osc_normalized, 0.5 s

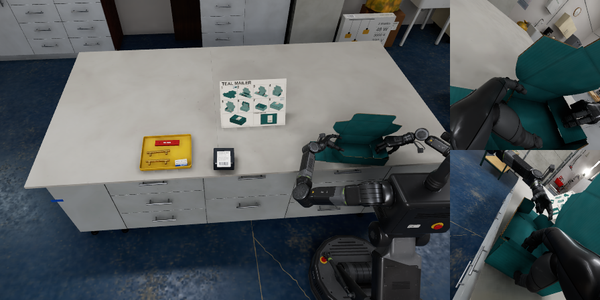R 469 -103 52, 7 23 -97, 11 97 24, 44, tips 16 23 124, 23 82 126, 6 82 125, -10 40 59, -21 40 57. L 512 147 87, -16 -96 -24, -98 14 12, 89, tips 15 3 125, 24 -96 125, 13 -107 124, -9 -40 66, -22 -39 59. Base. Camera -691 864 1466, 65 -2 -76, -3 -100 0

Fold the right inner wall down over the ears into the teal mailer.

[0.001, -0.002, -0.001, 0.000, 0.000, 0.000, 0.16, 0.000, 0.000, 0.000, -0.003, -0.006, 0.006, 0.000, 0.000, 0.000, 0.001, -0.001, -0.007, 0.000, 0.000, 0.000, -0.034, 0.007, -0.004, -0.012, -0.047, -0.003, -0.57, 0.000, 0.000, 0.000, 0.000, 0.000, 0.000, 0.013, 0.071, 0.011, -0.007, 0.000, 0.000, 0.000, 0.000, 0.000, 0.000, 0.000, 0.000]
